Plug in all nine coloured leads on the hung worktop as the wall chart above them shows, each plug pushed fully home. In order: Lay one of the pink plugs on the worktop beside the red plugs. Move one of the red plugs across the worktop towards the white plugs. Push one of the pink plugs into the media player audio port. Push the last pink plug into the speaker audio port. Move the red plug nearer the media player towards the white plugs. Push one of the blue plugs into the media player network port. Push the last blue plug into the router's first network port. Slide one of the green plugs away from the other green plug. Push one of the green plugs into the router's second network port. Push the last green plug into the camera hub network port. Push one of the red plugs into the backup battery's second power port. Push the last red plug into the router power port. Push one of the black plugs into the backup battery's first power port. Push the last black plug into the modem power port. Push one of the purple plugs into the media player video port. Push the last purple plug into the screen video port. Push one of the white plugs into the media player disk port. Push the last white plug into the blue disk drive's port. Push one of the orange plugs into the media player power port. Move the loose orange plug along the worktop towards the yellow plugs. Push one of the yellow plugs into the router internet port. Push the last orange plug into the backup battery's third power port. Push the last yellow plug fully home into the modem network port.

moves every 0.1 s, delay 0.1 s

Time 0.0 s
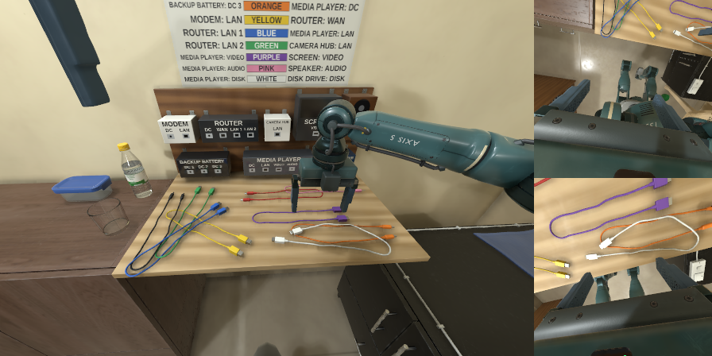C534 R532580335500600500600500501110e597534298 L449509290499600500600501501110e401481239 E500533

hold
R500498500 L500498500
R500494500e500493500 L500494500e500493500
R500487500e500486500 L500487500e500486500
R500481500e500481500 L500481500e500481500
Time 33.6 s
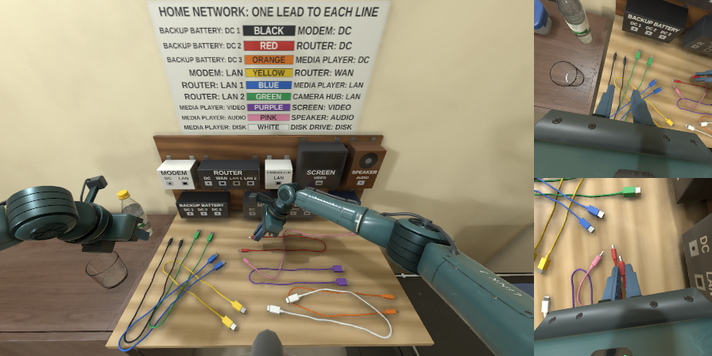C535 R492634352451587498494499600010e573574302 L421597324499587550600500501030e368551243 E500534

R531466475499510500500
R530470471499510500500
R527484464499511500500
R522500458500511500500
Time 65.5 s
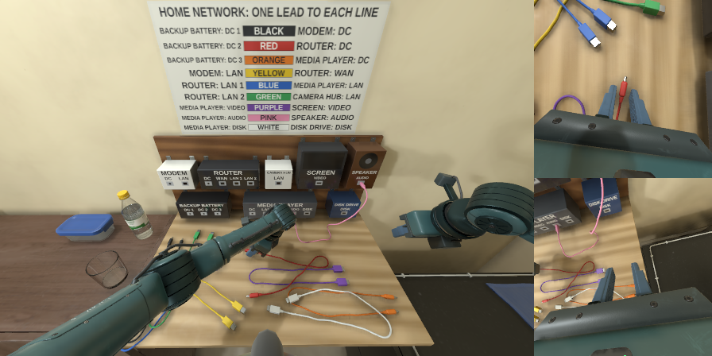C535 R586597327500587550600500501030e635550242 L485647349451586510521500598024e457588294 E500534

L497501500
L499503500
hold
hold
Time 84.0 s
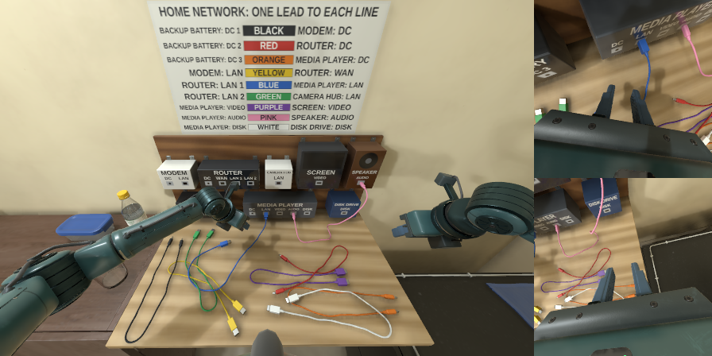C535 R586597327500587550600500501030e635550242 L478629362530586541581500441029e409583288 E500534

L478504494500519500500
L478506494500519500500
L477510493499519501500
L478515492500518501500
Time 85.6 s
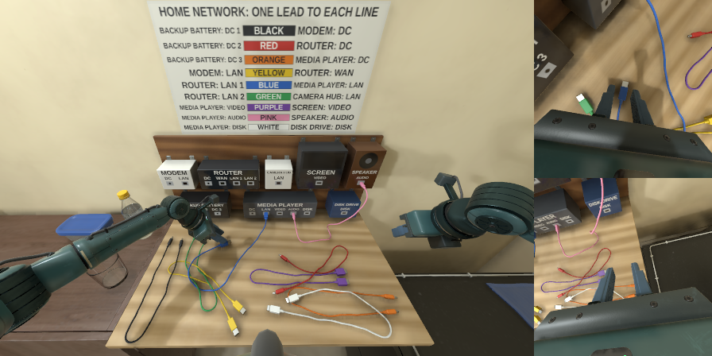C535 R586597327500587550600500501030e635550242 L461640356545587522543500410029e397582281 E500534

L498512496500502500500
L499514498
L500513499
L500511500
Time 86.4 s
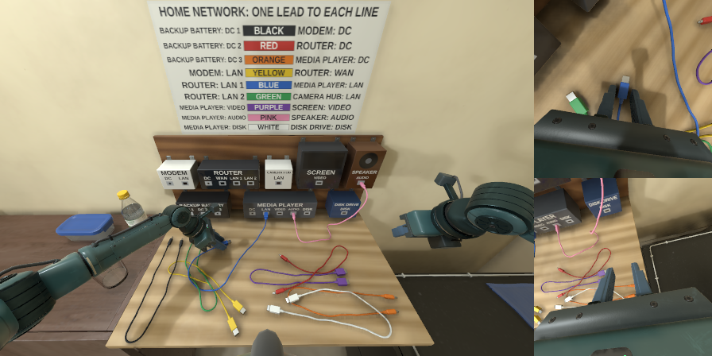C535 R586597327500587550600500501030e635550243 L461647355546586521541500409026e399585280 E500534

L500502500500500500474
hold
hold
hold
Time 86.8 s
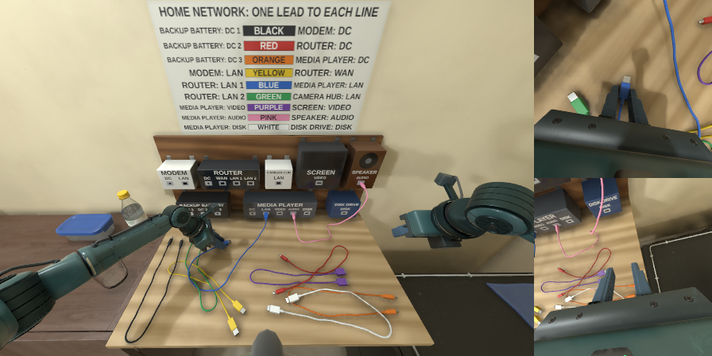C535 R586597327500587550600500501030e635550242 L460647355546586522541501409018e399585279 E500534

hold
hold
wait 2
L501496499
L501489499499500500500e496493503
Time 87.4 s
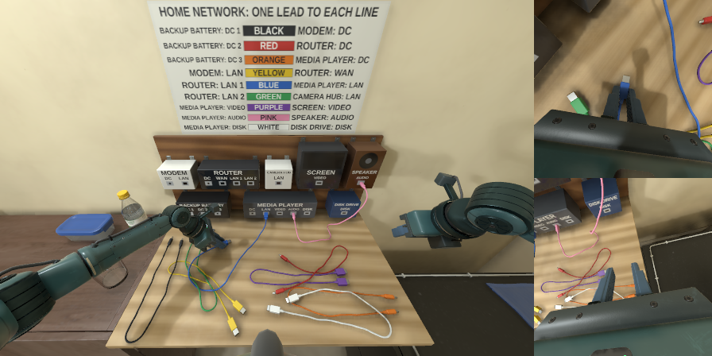C535 R586597327500587550600500501030e635550242 L460647355546586521541501409014e399585279 E500534

L502476502500496500500
L504468503500491500500
L506468504500486500500
L507472505500483500500
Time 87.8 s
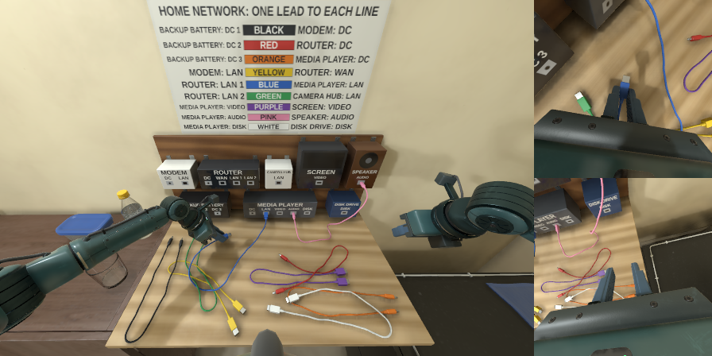C535 R586597327500587550600500501030e635550242 L462637356544586525549500413014e396581280 E500534

L509475506500482500500
L509476506500481500500
L509476506500481500500
L508477506500481500500
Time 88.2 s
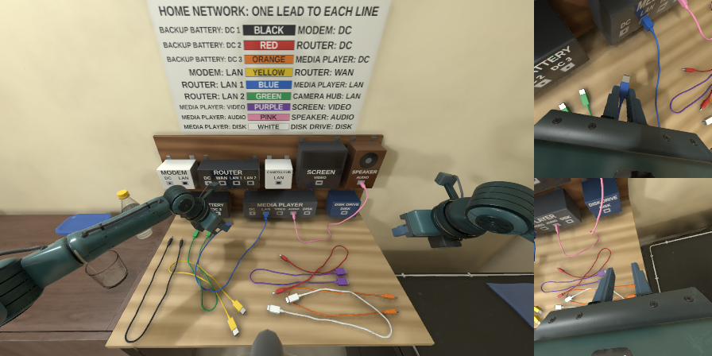C535 R586597327500587550600500501030e635550242 L465626358535586536571501429014e396578282 E500534

L508478505500481500500
L508477505500481500500
L508477505500481500500
L507478505500481500500
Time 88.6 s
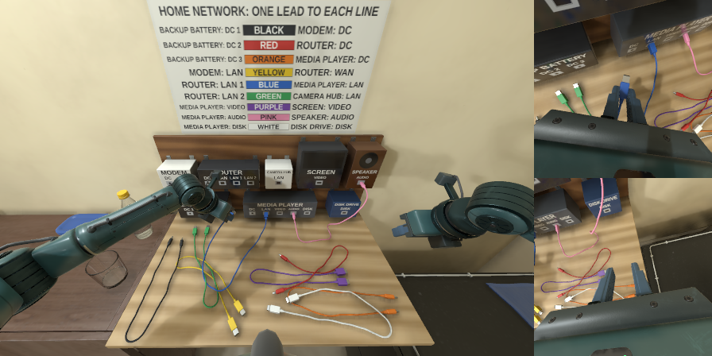C535 R586597327500587550600500501030e635550242 L469616360524586544587500451014e399577285 E500534

L508477505500481500500
L508477505500481500500
L507477505500481500500
L507478507500482500500
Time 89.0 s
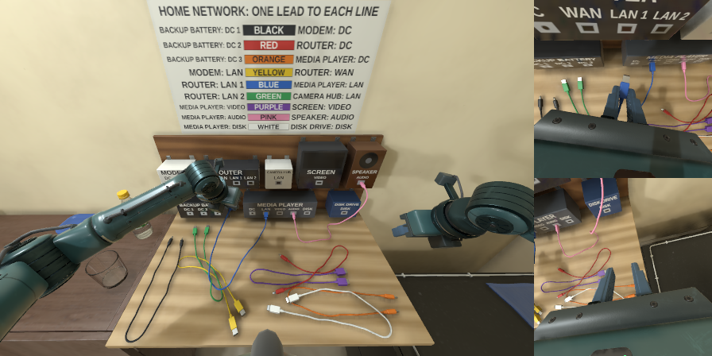C535 R586597327500587550600500501030e635550242 L472607362511586550597500477014e405575291 E500534

L506481514500484500500
L504486519500487500500e519488514
L501492519500491500500
L500496515
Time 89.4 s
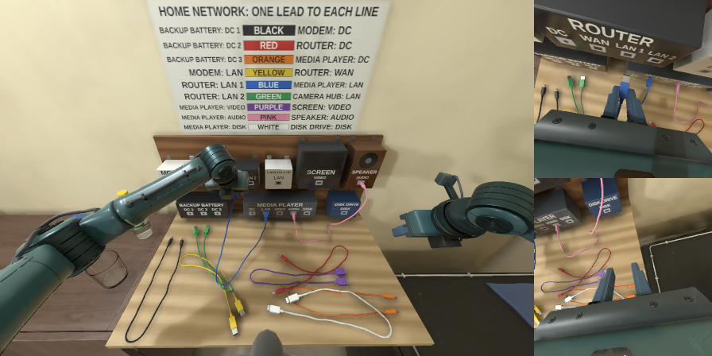C535 R586597327500587550600500501030e635550242 L474600369501586551600500499014e414572297 E500534

L500499508501499500500
hold
hold
hold
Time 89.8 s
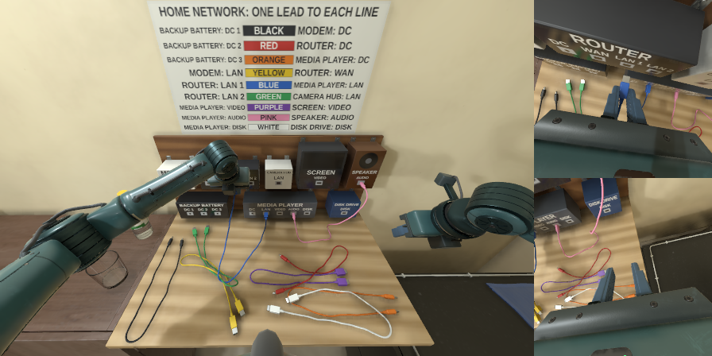C535 R586597327500587550600500501030e635550242 L474599372499586551600500501014e417570299 E500534

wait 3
L500500501
L499500503
L499500505
L499500506
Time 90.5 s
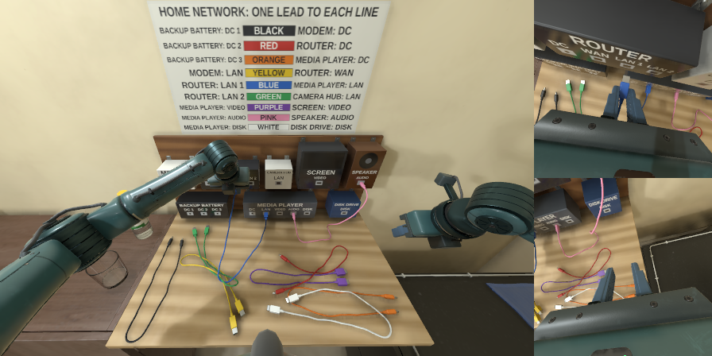C535 R586597327500587550600500501030e635550242 L474599372499586551600500501014e417570299 E500534

L499500506
L499500505
L499500505
L500500505
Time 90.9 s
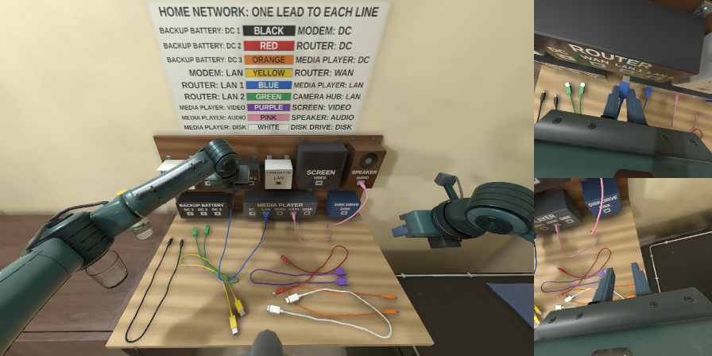C535 R586597327500587550600500501030e635550242 L473599375499586551600500501014e417570299 E500534

L500499506
L500499506
L500500506
L500500506
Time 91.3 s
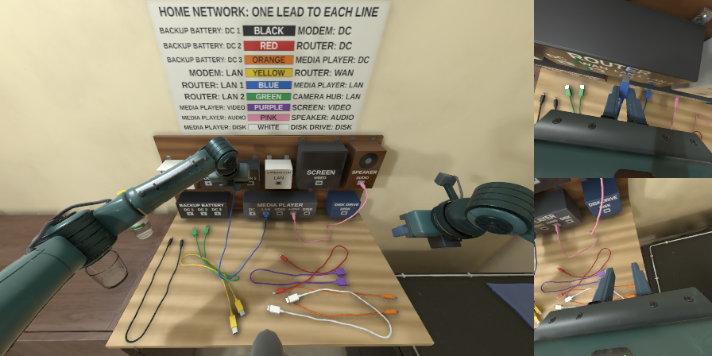C535 R586597327500587550600500501030e635550242 L473599377499586551600500501014e419569300 E500534

L500500507
L500500507
L500500507
L500500509
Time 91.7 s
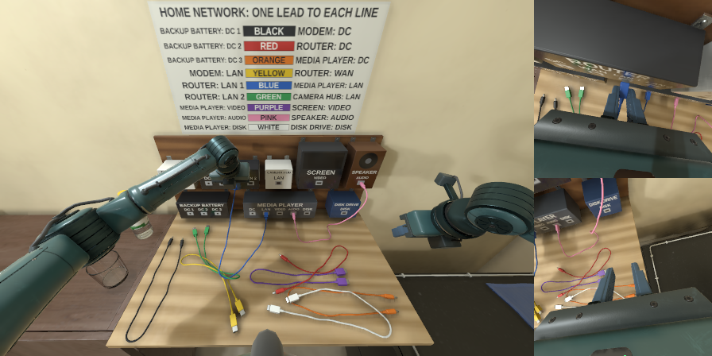C535 R586597327500587550600500501030e635550243 L473599379499586551600500501014e420569301 E500534

L500500511
L500500511
L500500511
L500500513
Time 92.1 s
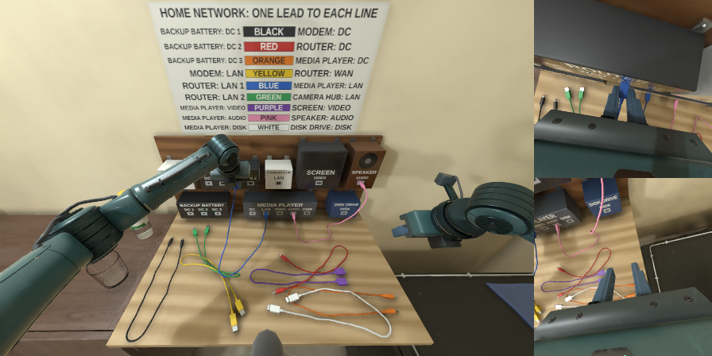C535 R586597327500587550600500501030e635550243 L473599380499587550600500501014e421568302 E500534

L500502502500500500500
L500501503502500500500
hold
hold
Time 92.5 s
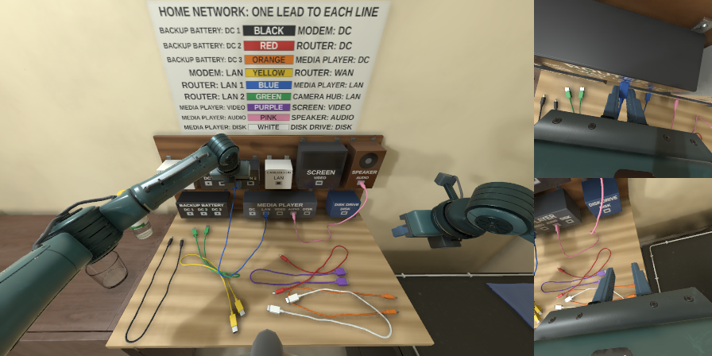C535 R586597327500587550600500501030e635550243 L473599380499587550600501501014e421568301 E500534

hold
hold
L500501501500500500500
hold
hold
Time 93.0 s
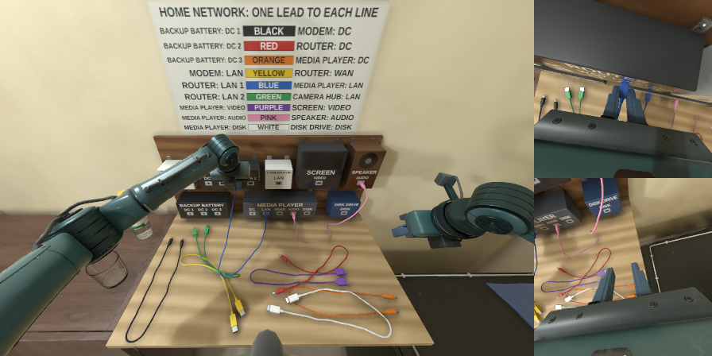C535 R586597327500587550600500501030e635550243 L473599380499587550600501501014e421568301 E500534

hold
L500500500
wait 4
L500500500500500500512
hold
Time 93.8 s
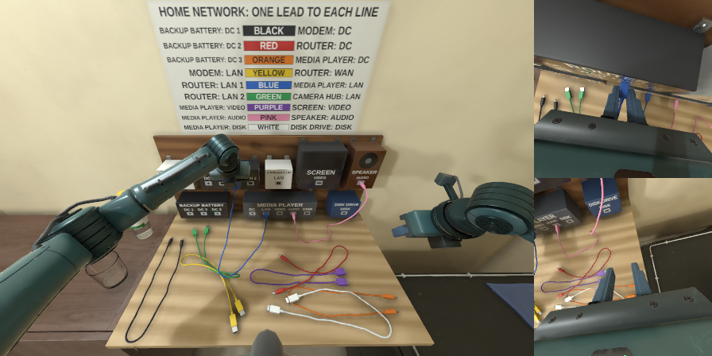C535 R586597327500587550600500501030e635550242 L473599379499587550600501501014e421568301 E500534

hold
hold
L500499499
L500495497501500500500
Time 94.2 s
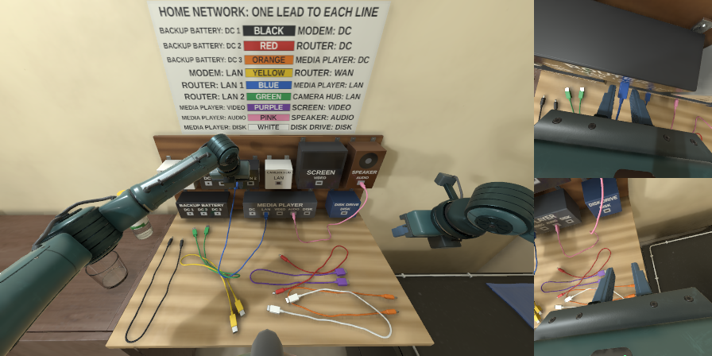C535 R586597327500587550600500501030e635550242 L473599379499587550600501501026e421568301 E500534

L500491489502500499500
L500489477
L496493466
L488501459
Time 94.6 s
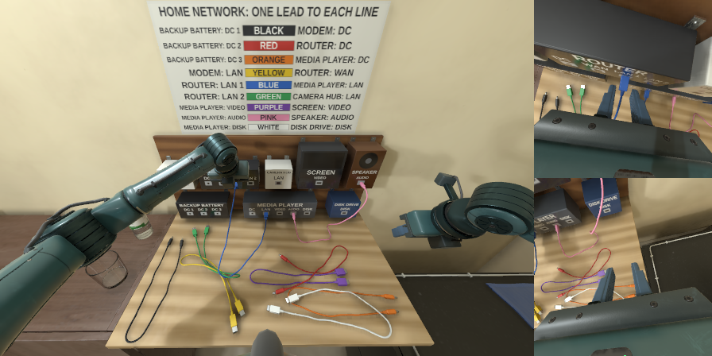C535 R586597327500587550600500501030e635550242 L473596374500586552600500501026e418569300 E500534

L478513461499499501503
L471526471
L467535485499499500500
L467539499e475509477
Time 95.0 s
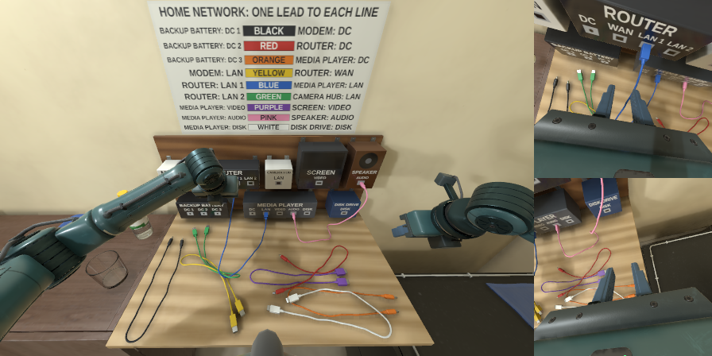C535 R586597327500587550600500501030e635550242 L466601359499586551600500502029e406574292 E500534

L470540510499499500500
L474540519
L476540524
L478539527
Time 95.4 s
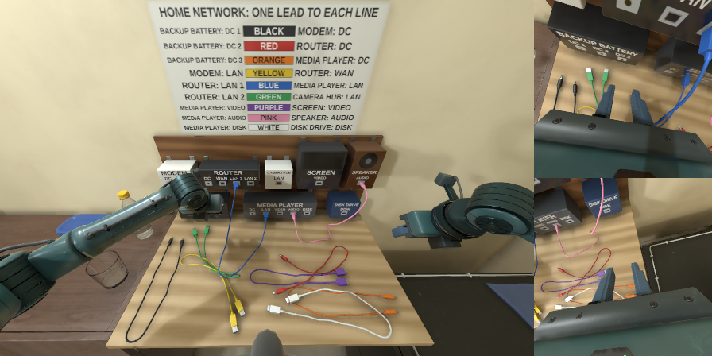C535 R586597327500587550600500501030e635550242 L453618362498586550600500503029e399578284 E500534

L480539523
L483536515500499499500
L487530507
L491520502
